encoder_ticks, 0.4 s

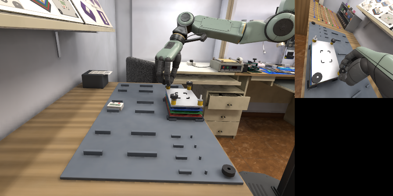R joints 12 12 87 34 -85 -67, 585 16 98, -1 0 -100, 55 83 0, 14, tips 18 40 148, 32 73 150, 8 72 149, -13 49 73. Torso joints 788. Base. Camera 569 716 281, 14 -92 -36, -99 -16 3
2185,2185,3034,2437,1083,1284,14,18,40,148,32,73,150,8,72,149,-13,49,73,788,0,0,2048

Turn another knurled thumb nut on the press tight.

2131,2085,3161,2269,1257,1675,0,24,77,132,27,53,142,7,56,142,-13,50,69,788,0,0,2048
